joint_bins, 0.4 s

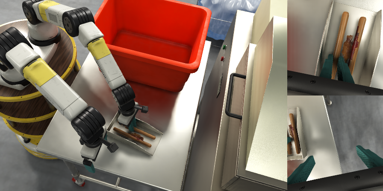R joints 23 37 -4 65 -6 75 -24, 642 -453 1047, 0 0 -100, 0 -100 0, 110. L joints -30 66 5 58 -19 54 33, 704 -219 862, 16 -2 -99, -17 -99 -1, 14. Camera 865 -743 1982, -12 53 -84, 96 28 4

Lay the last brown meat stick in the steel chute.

128 128 128 128 128 128 128 255 129 128 129 129 129 126 128 58
